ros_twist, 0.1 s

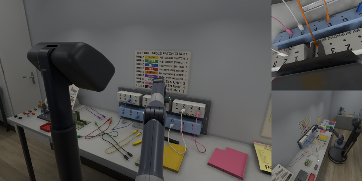R 755 176 199, 49 -1 -87, 1 100 0, 12. Base. Camera -265 -133 640, 85 44 -29, 46 -89 -1

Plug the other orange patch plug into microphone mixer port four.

twist: {linear: {x: -0.007, y: 0.001, z: -0.003}, angular: {x: 0.00, y: 0.00, z: 0.00}}
gripper: {position: 0.000}
cmd_vel: {linear: {x: 0.003, y: 0.000}, angular: {z: 0.00}}
